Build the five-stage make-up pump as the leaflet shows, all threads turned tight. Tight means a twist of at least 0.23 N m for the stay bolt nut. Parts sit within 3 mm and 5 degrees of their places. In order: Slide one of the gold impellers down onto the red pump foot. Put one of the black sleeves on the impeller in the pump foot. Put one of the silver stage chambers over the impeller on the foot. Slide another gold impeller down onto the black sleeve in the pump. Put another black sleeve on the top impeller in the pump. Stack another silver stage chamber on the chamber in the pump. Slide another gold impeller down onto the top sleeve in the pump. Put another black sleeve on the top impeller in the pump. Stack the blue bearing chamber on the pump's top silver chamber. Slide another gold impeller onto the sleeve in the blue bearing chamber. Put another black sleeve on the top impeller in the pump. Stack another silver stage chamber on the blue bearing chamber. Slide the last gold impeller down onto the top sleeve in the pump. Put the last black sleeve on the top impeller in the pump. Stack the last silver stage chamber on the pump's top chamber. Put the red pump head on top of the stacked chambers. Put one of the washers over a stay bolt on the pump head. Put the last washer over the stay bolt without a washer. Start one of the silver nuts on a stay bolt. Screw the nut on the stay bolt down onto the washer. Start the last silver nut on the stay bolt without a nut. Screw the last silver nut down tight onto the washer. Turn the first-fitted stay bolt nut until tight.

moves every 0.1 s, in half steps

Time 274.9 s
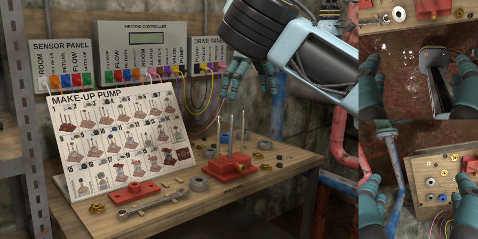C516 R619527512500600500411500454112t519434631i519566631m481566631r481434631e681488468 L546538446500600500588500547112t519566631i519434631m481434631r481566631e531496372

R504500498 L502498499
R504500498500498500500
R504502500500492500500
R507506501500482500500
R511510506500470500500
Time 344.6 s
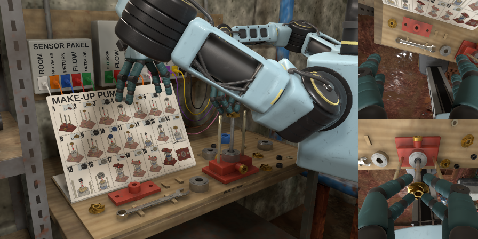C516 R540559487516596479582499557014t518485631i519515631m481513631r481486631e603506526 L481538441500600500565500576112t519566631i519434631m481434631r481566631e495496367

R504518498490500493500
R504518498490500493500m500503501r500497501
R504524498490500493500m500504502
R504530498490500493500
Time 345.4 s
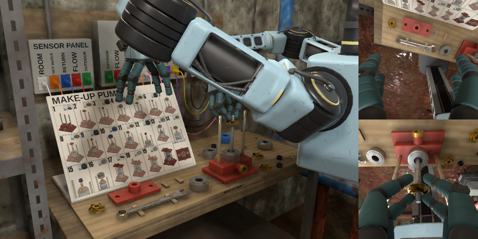C516 R540567487522593469582500557014t518485631i519515631m481513630r481486630e601512527 L481538441500600500565500576112t519566631i519434631m481434631r481566631e495496367

R505586496r500495503
R507588497m500506503
R507586497r500494503
R507582497
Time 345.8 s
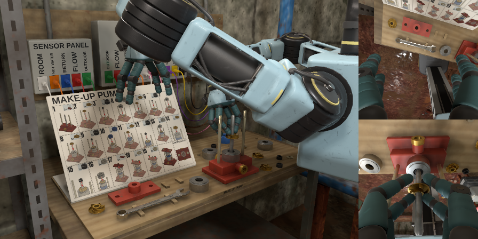C516 R540578487522593469582500557014t518485631i519515631m481514630r481487630e600516528 L481538441500600500565500576112t519566631i519434631m481434631r481566631e495496367

R507574497m500507504r500493503
R507564497
R507554497m500508504
R505548496r500492503
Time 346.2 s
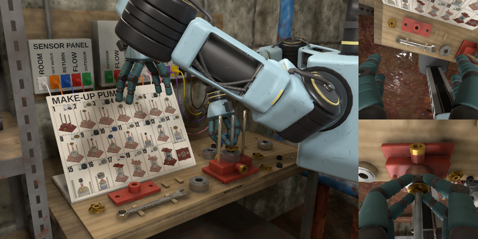C516 R540587487522593469582500557014t518485631i519515631m481513631r481486630e599520528 L481538441500600500565500576112t519566631i519434631m481434631r481566631e495496367

R505540496m500509503
Rm500510503r500492503
Rm500510504
Rm500510504r500491504
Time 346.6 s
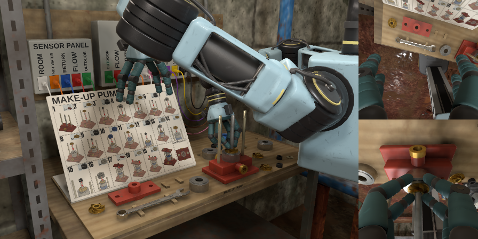C516 R540589487522592469582500557014t518485631i519515631m481514630r481486630e599521528 L481537440500600500565500576112t519566631i519434631m481434631r481566631e495496367

R507522497m500511504
R507514497503500501500r500490504
R507508497
R507502495m500512504
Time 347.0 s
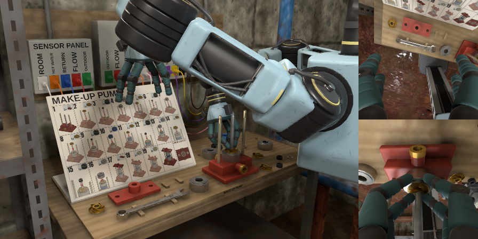C516 R540589487522592469582500557014t518485631i519515631m481514631r481486630e599521528 L481538441500600500565500576112t519566631i519434631m481434631r481566631e495496367

R507500495m500512504r500489504
hold
hold
Rm500497499
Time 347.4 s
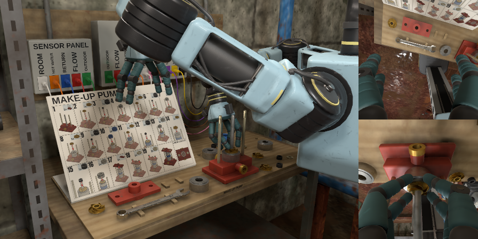C516 R540588487522593469582500557014t518485631i519515631m481524634r481482633e599521528 L481537441500600500565500576112t519566631i519434631m481434631r481566631e495496367

Rm500492497r500494502
Rr500495501
R500500500t500494500i500506500m500500498r500489501
R494480511t500493500i500507500m500504499r500487500
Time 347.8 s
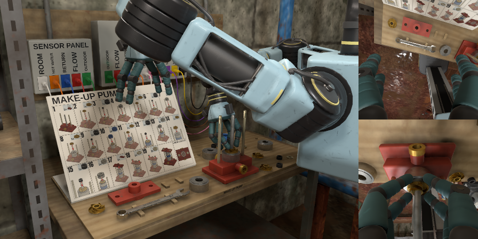C516 R540588487522593469582500557016t518484631i519516631m481517632r481481633e599521528 L481537441500600500565500576112t519566631i519434631m481434631r481566631e495496367

R487458525r500487500
R482446538503500501500t500497500r500500498
R480450550503498503500i500502500r500505498
R484476573510496507500m500501500r500507498e504484498
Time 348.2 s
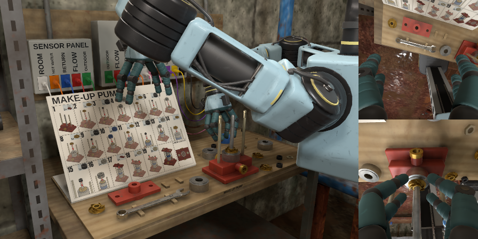C516 R538581492521593470582500557028t518478631i519522631m481522631r481473632e599518528 L481537441500600500565500576112t519566631i519434631m481434631r481566631e495496367

R487506595516494511500
R489530619522492515500
R490540631523488518500r500501500
R490544637526488519500
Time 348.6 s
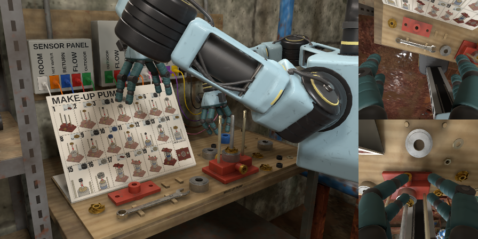C516 R535584510516597480579500561029t518478631i519523631m481522631r481477631e602518529 L481537441500600500565500576112t519566631i519434631m481434631r481566631e495496367

R492548641527488521500
R492550637527488521500
R491548630524488520500
R495546603520490515500
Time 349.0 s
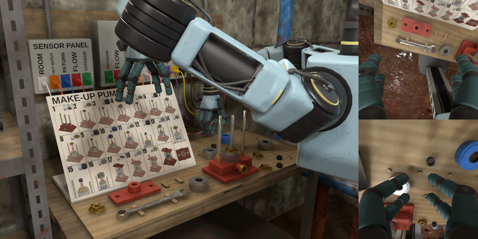C516 R533592533505600494575500566029t518478631i519523631m481522631r481477631e605522531 L481537441500600500565500576112t519566631i519434631m481434631r481566631e495496367

R497544573514494511500
R500532539
hold
R502504504503500503500
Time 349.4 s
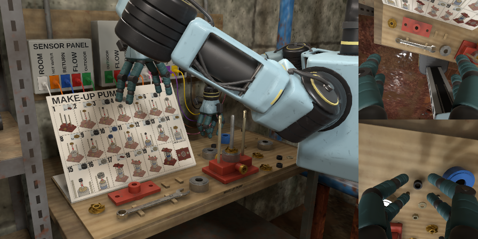C516 R532598543501600499573500568029t518478631i519523631m481522631r481477631e605525531 L481537441500600500565500576112t519566631i519434631m481434631r481566631e495496367

hold
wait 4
R501500497
hold
hold
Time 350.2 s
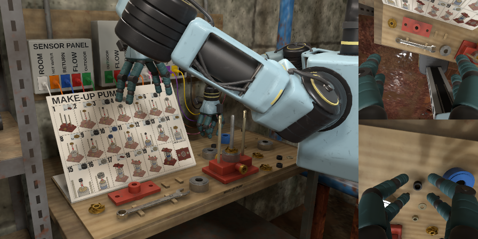C516 R532598543500600501573500568029t518478631i519523631m481522631r481477631e606524531 L481537441500600500565500576112t519566631i519434631m481434631r481566631e495496367

R501510497
R500524496
R500536496
R500542496
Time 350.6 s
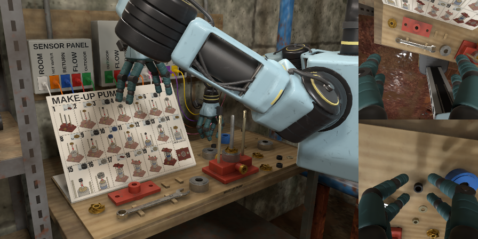C516 R532601543500600500573500568029t518478631i519523631m481522631r481477631e605526531 L481537441500600500565500576112t519566631i519434631m481434631r481566631e495496367

R501540497
R502534499
R502522499
hold
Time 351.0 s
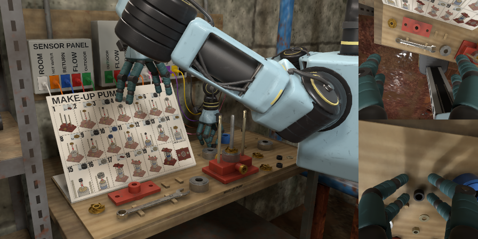C516 R532607543500600500573500568029t518478631i519523631m481522631r481477631e604529531 L481538441500600500565500576112t519566631i519434631m481434631r481566631e495496367

hold
hold
Rm500492500r500507500
Rm500489501r500510501
Rm500489500r500510501
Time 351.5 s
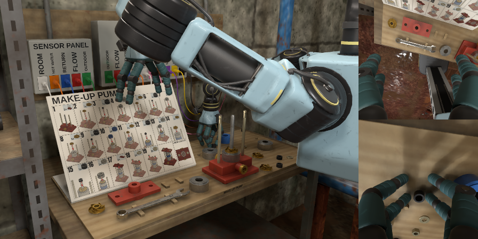C516 R532607543500600501573500568029t518478631i519523631m481520631r481480631e604529531 L481538441500600500565500576112t519566631i519434631m481434631r481566631e495496367

Rm500490500r500510500
Rm500486498r500512499
Rm500485497r500513498
Rr500514497
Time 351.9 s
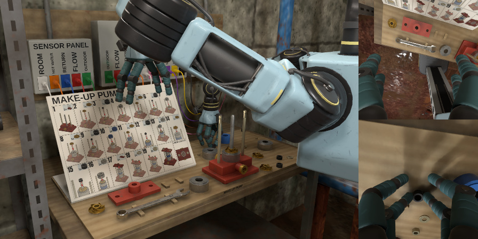C516 R532607543500600500573500568029t518478631i519523631m481515634r481484634e604529531 L481537441500600500565500576112t519566631i519434631m481434631r481566631e495496367

hold
hold
R503480497m500486495e497484499
R503458488498500501500
R506430465498502501500
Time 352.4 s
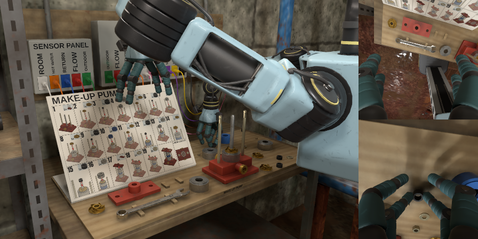C516 R531605542500600500573500568029t518478631i519523631m481515634r481484635e604527531 L481538441500600500565500576112t519566631i519434631m481434631r481566631e495496367

R511414436498506501500
R513404414500508500500
R514400402500508500500
R516400397499508498500
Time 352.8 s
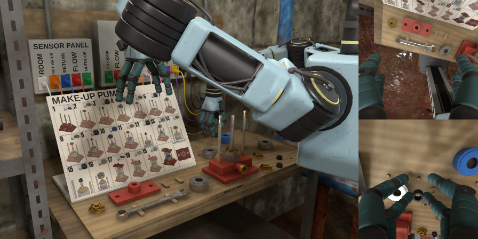C516 R533590530499600500576501565029t518478631i519523631m481515634r481484635e609519532 L481537441500600500565500576112t519566631i519434631m481434631r481566631e495496367

R515400395499508498500
R516400392499510498500
R516402392499510498500e496446482
R515402391499510498500
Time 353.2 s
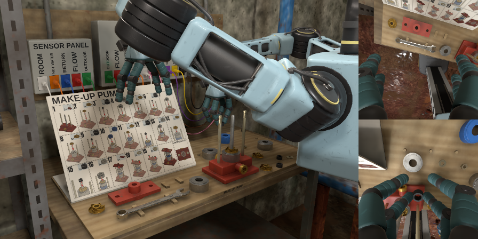C516 R535575515499600500579500562029t518478631i519523631m481515634r481484635e610510530 L481538441500600500565500576112t519566631i519434631m481434631r481566631e495496367

R516404392499508498500
R519412394
R523426398
R524450415497502499500
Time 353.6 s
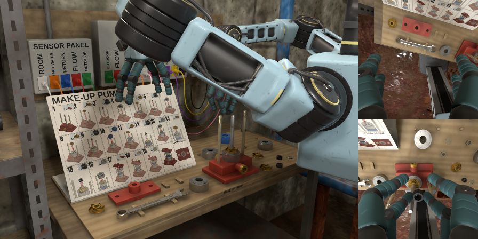C516 R538559496500600501581500558029t518478631i519523631m481515634r481484635e608502526 L481538441500600500565500576112t519566631i519434631m481434631r481566631e495496367

R520472437
R513488464
hold
R504500494
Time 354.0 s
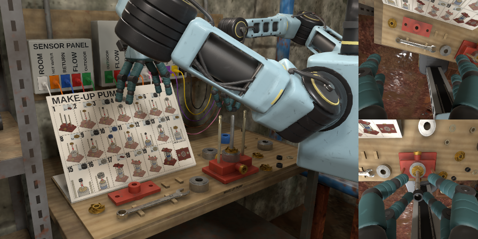C516 R540555488500600500582500558029t518478631i519523631m481515634r481484635e607500525 L481538441500600500565500576112t519566631i519434631m481434631r481566631e495496367

hold
hold
hold
R502508499
R499518498
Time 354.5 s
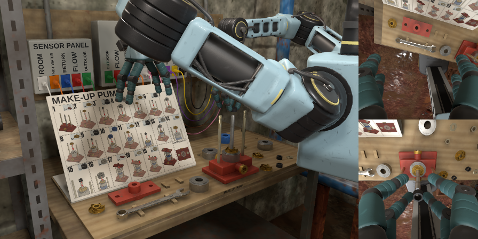C516 R540556487500600500582500558029t518478631i519523631m481515634r481484635e607500525 L481538441500600500565500576112t519566631i519434631m481434631r481566631e495496367

R499526498
R500528500
R503526501
R503526501497500497500
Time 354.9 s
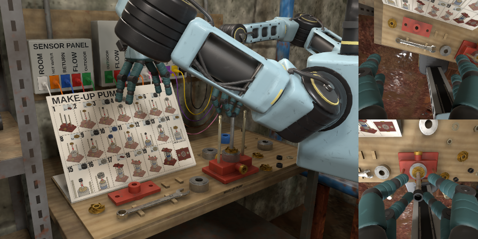C516 R540560487500600500581500558029t518478631i519523631m481515634r481484635e606501525 L481538441500600500565500576112t519566631i519434631m481434631r481566631e495496367

R501524502489500494500
R499520503482500488500e492520506
R499520503476500484500e489522505
R501520502475500483500e485526505
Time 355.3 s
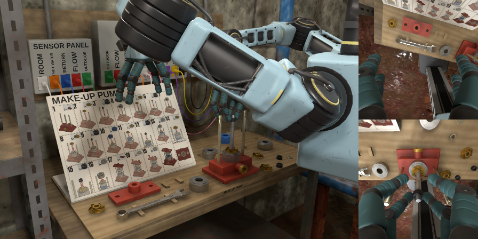C516 R540564487506599491581500558029t518478631i519523631m481515634r481484635e605505526 L481538441500600500565500576112t519566631i519434631m481434631r481566631e495496367

R501520502474500481500
R501520502474500481500
R501520502475500483500
R501522502476500484500
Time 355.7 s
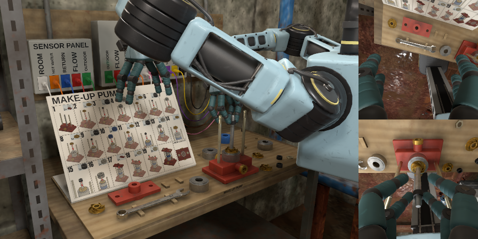C516 R540567488516596478581500558029t518478631i519523631m481515634r481484635e602510527 L481538441500600500565500576112t519566631i519434631m481434631r481566631e495496367

R501534502484500489500
R502550499
R502566499
R502574499
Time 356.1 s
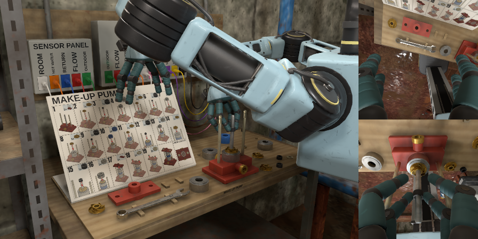C516 R540575488522593470581500558029t518478631i519523631m481515634r481484635e600515527 L481538441500600500565500576112t519566631i519434631m481434631r481566631e495496367

R502566499
R502554499
R502540499
R502530499
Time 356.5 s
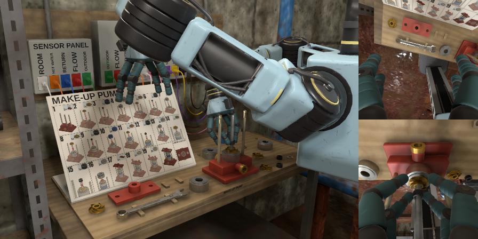C516 R540585488522593470581500558029t518478631i519523631m481515634r481484635e599519528 L481538441500600500565500576112t519566631i519434631m481434631r481566631e495496367

R502520499
hold
hold
R502500499500500500500
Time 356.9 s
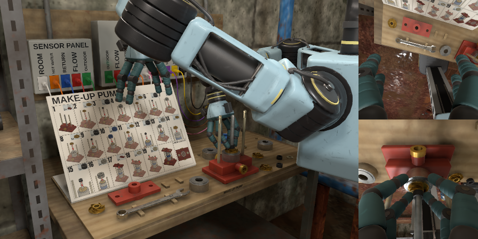C516 R540587488522593470581500558029t518478631i519523631m481515634r481484635e599521528 L481538441500600500565500576112t519566631i519434631m481434631r481566631e495496367

hold
hold
Rm500510500r500493500
Rm500512500r500489500
Rm500512499r500487500
